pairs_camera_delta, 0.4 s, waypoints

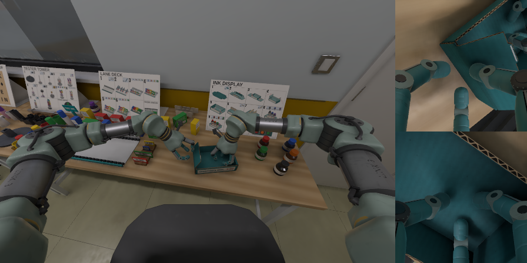R 115 137 658, -17 72 67, 98 3 21, 31, tips 0 -23 146, 20 12 147, -21 12 146. L -42 99 639, 57 55 61, 82 -47 -34, 27, tips 0 19 145, 19 -11 147, -20 -11 146. Base. Head 0 44. Camera 1414, 0 -72 -69

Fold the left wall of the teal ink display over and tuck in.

R: position x=+0 y=+12 z=+8 rotation rx=-0.3 ry=-0.4 rz=+0.4 grip=+6 thumb thumb_x=+0 thumb_y=+0 thumb_z=+0 index index_x=+0 index_y=+3 index_z=+1 middle middle_x=-6 middle_y=+5 middle_z=+4 | L: position x=+14 y=+6 z=+9 rotation rx=-0.7 ry=-3.8 rz=+3.9 grip=+5 thumb thumb_x=+0 thumb_y=+7 thumb_z=+3 index index_x=+0 index_y=+0 index_z=+0 middle middle_x=+0 middle_y=-1 middle_z=+1 | base forward=+0 left=+0 turn_left=+0.0
